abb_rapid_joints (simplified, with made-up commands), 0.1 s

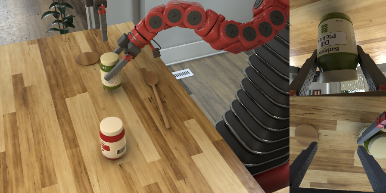R joints 4 34 -11 0 4 -34 18, 713 -44 176, 0 0 -100, 0 100 0, 80. L joints -29 9 27 24 40 -26 21, 729 62 89, 68 -14 -72, 21 98 0, 67. Torso joints 806. Camera 927 919 703, -28 -72 -64, -93 36 -1
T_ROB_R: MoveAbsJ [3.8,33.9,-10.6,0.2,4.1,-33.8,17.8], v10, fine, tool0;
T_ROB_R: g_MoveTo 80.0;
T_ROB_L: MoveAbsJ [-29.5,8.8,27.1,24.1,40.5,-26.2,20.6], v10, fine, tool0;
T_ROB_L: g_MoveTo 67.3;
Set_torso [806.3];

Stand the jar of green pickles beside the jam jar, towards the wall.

T_ROB_R: MoveAbsJ [4.2,33.9,-10.9,0.1,4.2,-33.8,18.0], v20, fine, tool0;
T_ROB_L: MoveAbsJ [-28.5,8.7,27.2,24.3,41.1,-26.3,20.4], v40, fine, tool0;
T_ROB_L: g_MoveTo 55.0;
